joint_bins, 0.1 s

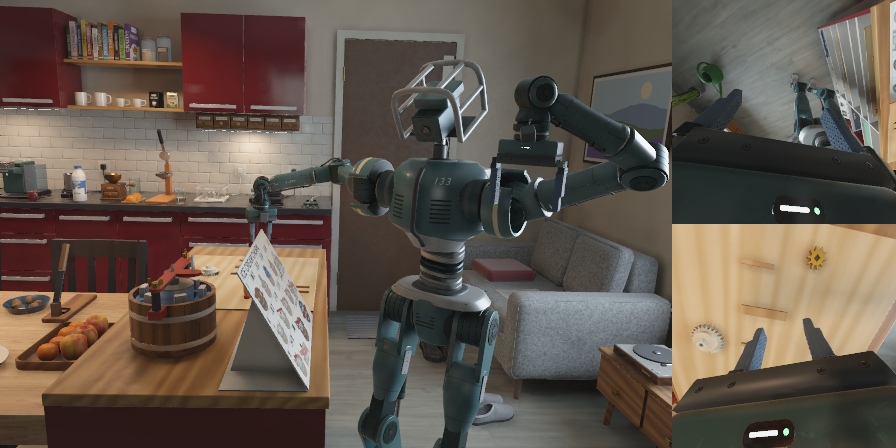R joints 84 130 -98 83 -91 76 72, 37 -732 126, -6 -10 -99, -88 47 0, 52. L joints 155 67 -117 108 -56 115 -137, 322 339 424, 0 0 -100, 0 -100 0, 110. Torso joints 481. Base. Camera 1314 646 564, -77 -61 -20, -62 78 3

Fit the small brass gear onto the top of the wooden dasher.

136 132 121 120 124 124 118 120 128 128 128 128 128 128 128 255 128 128 128 128
